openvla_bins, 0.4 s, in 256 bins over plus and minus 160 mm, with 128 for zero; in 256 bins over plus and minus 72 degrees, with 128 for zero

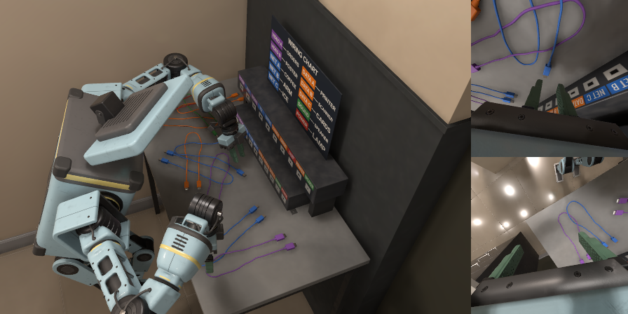R -79 271 1310, -1 67 74, -10 -74 67, 110. L 13 -1 1777, 26 79 55, 63 -57 52, 29. Base. Camera 1388, 1 -68 -74

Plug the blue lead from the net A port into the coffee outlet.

128 128 128 128 128 128 255 129 142 134 128 132 132 67 128 128 128
